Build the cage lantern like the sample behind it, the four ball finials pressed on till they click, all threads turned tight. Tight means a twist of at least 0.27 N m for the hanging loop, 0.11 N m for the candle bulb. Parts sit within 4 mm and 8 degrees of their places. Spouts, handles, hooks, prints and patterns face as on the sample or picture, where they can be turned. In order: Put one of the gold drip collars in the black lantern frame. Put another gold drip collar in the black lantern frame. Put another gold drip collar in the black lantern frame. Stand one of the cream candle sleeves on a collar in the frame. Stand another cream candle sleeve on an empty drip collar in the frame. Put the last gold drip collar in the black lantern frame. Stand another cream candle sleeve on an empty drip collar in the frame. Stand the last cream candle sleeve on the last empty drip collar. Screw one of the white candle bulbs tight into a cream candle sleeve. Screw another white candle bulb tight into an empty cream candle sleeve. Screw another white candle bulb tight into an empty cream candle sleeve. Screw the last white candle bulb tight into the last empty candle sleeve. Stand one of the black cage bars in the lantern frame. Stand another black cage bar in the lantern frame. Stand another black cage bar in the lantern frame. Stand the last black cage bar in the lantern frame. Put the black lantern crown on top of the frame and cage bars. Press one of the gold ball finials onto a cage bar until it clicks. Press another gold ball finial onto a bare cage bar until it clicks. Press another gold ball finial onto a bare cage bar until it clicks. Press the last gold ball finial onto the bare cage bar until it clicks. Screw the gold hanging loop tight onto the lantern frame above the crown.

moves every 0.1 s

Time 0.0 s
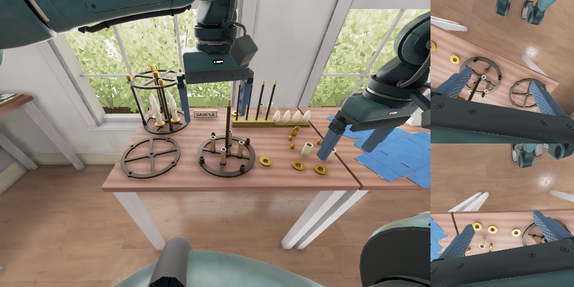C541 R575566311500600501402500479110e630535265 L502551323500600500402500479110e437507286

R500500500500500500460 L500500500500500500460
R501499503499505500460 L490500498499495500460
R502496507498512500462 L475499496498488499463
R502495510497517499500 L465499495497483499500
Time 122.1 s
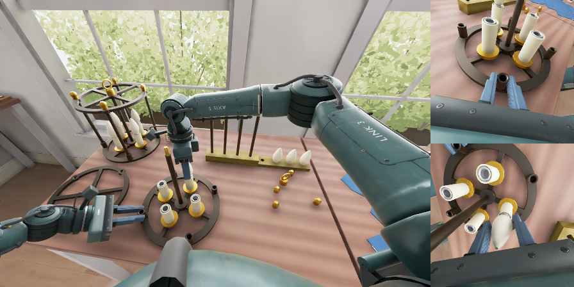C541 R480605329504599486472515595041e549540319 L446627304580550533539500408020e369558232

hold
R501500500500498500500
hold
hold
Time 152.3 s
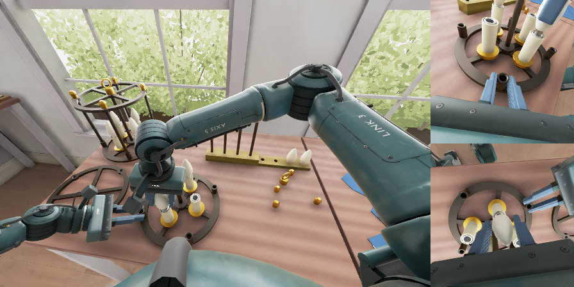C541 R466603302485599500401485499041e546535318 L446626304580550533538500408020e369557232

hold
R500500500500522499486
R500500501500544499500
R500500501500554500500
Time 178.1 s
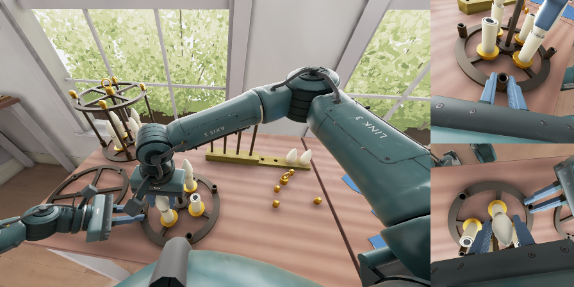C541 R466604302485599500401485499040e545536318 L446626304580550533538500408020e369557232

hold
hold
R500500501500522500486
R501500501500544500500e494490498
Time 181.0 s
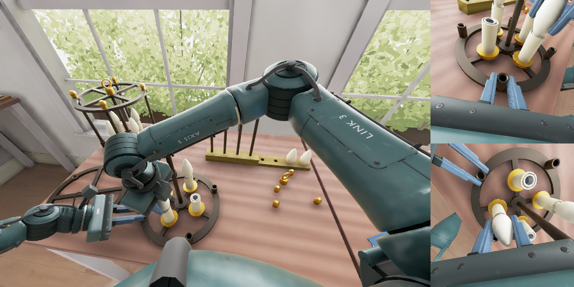C541 R467605302505599513533486593034e533533315 L446626304580550533538500408020e369557232

R500500500500500500500
hold
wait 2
R500500500500500500513
hold
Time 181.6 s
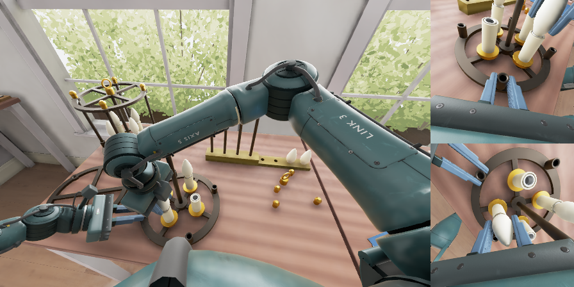C541 R467605302505599513533486593039e533533315 L446626304580550533538500408020e369557232

hold
hold
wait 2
R500499500
R500488501501501501500
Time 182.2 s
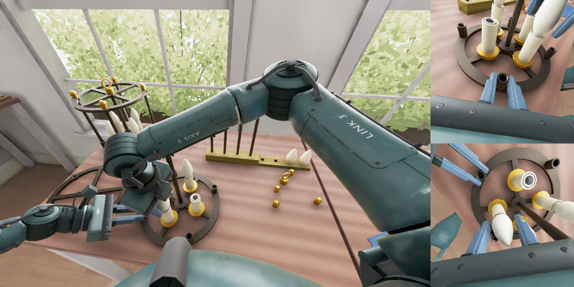C541 R467604302505599513533486593047e533532315 L446626304580550533538500408020e369557232

R501472501
R510462499501496501500
R522461497500490501500
R537470502500489501500
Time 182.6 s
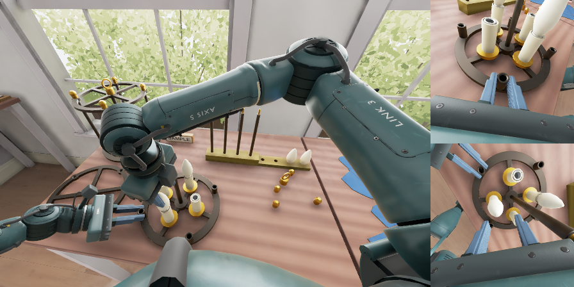C541 R473589301501599515525485596047e540525316 L446626304580550533538500408020e369557232

R547483510500491501500
R551494519499495500500
R550499524499497500500
R549502527499498499500
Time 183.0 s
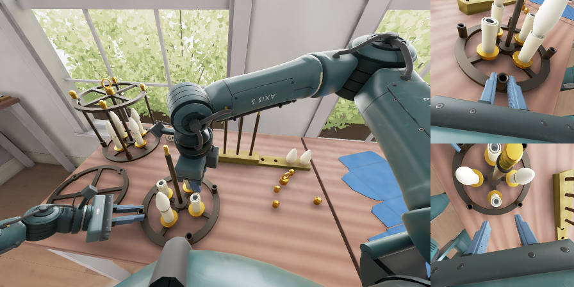C541 R492586308499599515519486597047e565524317 L446626304580550533538500408020e369557232

R548503528
R548504529500497499500
R547505528500495499500e549507484
R548506528500494499500e546508481
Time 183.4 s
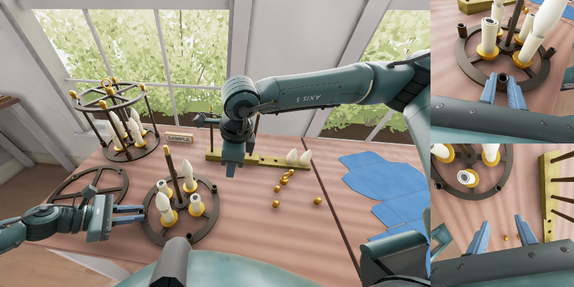C541 R513588320500599514514486598047e587528311 L446626304580550533538500408020e369557232

R547505529500493499500e543509479
R547506529500492499500e541511477
R547507529501491499500e537511476
R547507529501490500500e531509476
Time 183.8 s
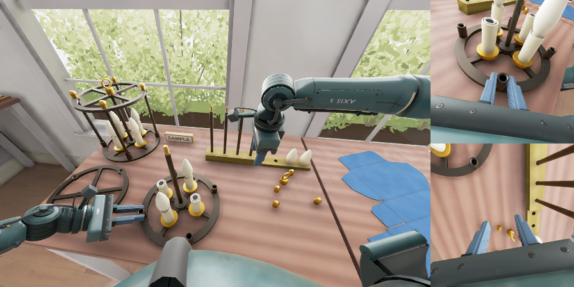C541 R537591334499599515501485599047e605532302 L446626304580550533538500408020e369557232

R547507529500489500500e527510477
R547507529500489499500e523510479
R547508529501489499500e519509481
R546509529501488500500e515508484
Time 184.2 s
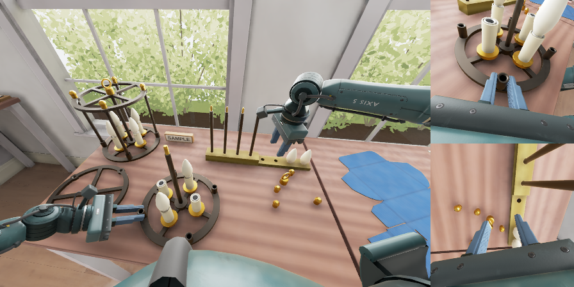C541 R557594346497599514485486598047e615536292 L446626304580550533538500408020e369557232

R547510529501488500500e512506486
R547512529501487499500
R545514528501487499500
R535519521500489499500
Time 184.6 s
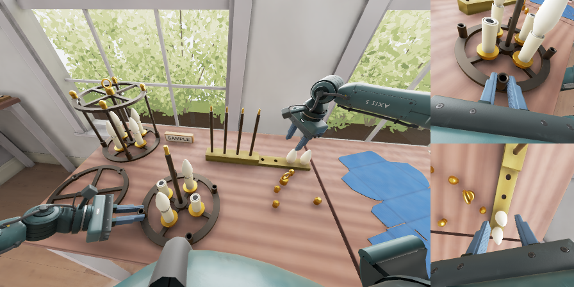C541 R576600358495599513467486593047e619539288 L446626304580550533538500408020e369557232

R522522513500492499500
R510516506501495500500
R502506502501498500500
hold
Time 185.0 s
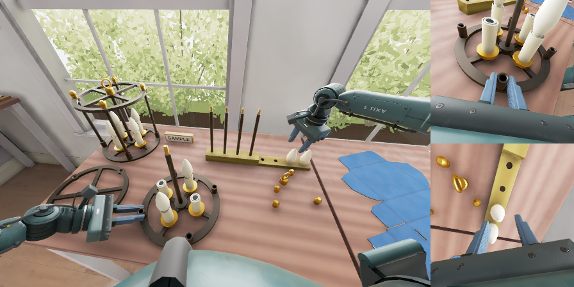C541 R580605360494599513462485591047e619541288 L446626304580550533538499408020e369557232

hold
R500511499
R500523499
R500530499
